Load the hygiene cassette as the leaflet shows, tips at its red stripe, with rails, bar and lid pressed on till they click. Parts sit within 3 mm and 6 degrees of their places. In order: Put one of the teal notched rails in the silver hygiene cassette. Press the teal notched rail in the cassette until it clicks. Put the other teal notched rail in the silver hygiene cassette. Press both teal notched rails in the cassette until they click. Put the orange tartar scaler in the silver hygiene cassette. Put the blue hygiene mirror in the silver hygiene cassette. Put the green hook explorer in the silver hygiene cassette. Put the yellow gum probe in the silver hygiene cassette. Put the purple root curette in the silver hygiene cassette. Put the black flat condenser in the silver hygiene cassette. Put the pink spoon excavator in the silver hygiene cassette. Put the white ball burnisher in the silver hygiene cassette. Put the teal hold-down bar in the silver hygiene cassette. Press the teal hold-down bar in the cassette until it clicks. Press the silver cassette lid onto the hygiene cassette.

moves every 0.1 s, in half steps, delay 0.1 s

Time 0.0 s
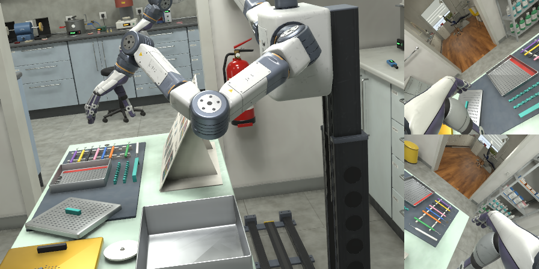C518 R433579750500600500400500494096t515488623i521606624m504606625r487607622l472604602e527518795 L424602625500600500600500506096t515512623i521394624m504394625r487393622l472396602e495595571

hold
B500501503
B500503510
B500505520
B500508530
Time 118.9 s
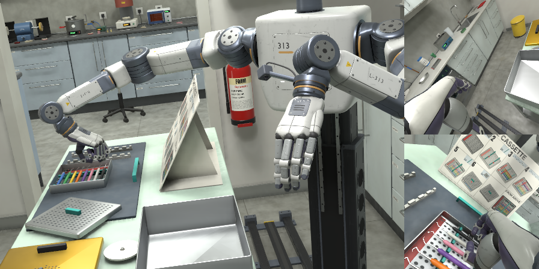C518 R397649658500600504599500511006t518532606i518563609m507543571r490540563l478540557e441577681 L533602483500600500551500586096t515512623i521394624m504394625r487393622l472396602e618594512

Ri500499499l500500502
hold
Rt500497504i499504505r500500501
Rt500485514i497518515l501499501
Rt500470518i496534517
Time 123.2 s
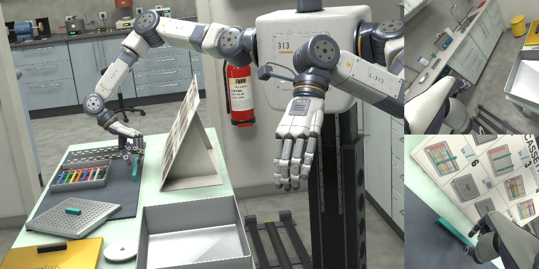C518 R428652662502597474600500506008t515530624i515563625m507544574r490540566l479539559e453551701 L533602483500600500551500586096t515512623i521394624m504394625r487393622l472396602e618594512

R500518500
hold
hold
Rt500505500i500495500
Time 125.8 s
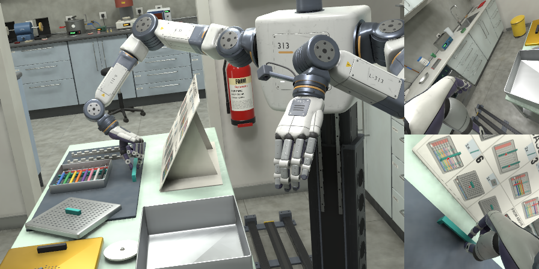C518 R428655662502597474600500506000t515536624i516558626m507544567r490540560l480539555e452553700 L533602483500600500551500586096t515512623i521394624m504394625r487393622l472396602e618594512

R492442498498508501500
R484440495500516500500
R471460493500526500500
R461488492500534500500
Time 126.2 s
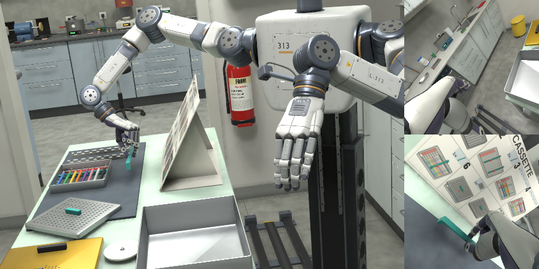C518 R425643662499597474600500498000t515536624i516558626m507544567r490540560l480539555e455548702 L533602483500600500551500586096t515512623i521394624m504394625r487393622l472396602e618594512

R454500491500538500500
R454502491499538498500
R456502490500538500500
R457502489500538500500
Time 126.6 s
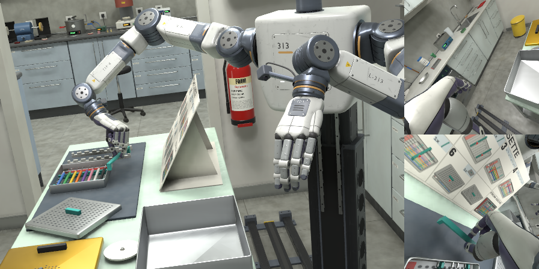C518 R415643660493597475596499471000t515536624i516558626m507544567r490540560l480539555e454549701 L533602483500600500551500586096t515512623i521394624m504394625r487393622l472396602e618594512

R457500489500538500500
R456500490499538503500
R456500490499538503500
R456502490500538500500
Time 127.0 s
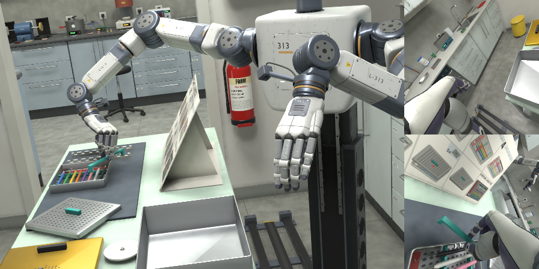C518 R407643658487597478586500448000t515536624i516558626m507544567r490540560l480539555e453551700 L533602483500600500551500586096t515512623i521394624m504394625r487393622l472396602e618594512

R456502490500538500500
R456500490500538500500
R457500489500538500500
R456500488501538502500
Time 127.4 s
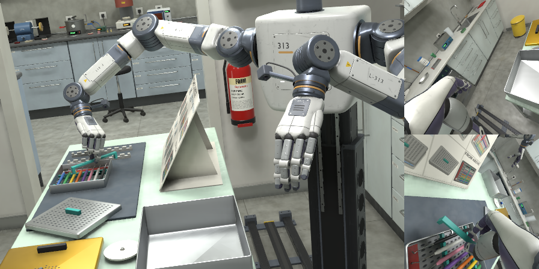C518 R396643656481597483565499424000t515536624i516558626m507544567r490540560l480539555e452553699 L533602483500600500551500586096t515512623i521394624m504394625r487393622l472396602e618594512

R456502490501538502500
R457504489498536501500
R466510492498528501500
R474514494501520502500
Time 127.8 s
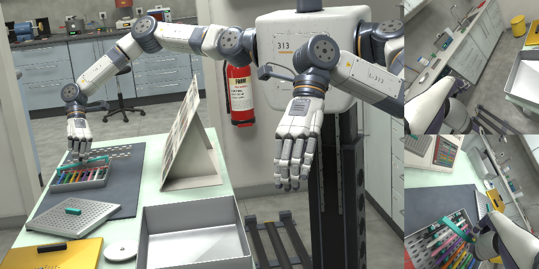C518 R387644654477597488543499410000t515536624i516558626m507544567r490540560l480539555e450555698 L533602483500600500551500586096t515512623i521394624m504394625r487393622l472396602e618594512

R486510496501512502500
hold
hold
hold
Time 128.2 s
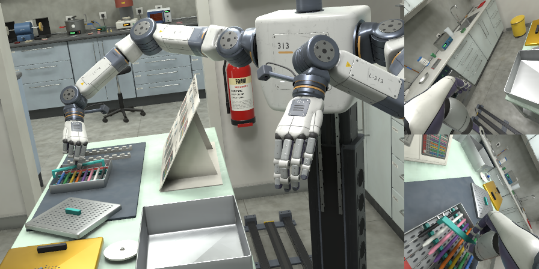C518 R384646653476597491536500407000t515536624i516558626m507544567r490540560l480539555e450556698 L533602483500600500551500586096t515512623i521394624m504394625r487393622l472396602e618594512

R504508503495504496500
R505516504492508493500
R501518502493516495500
R500516500497524499500
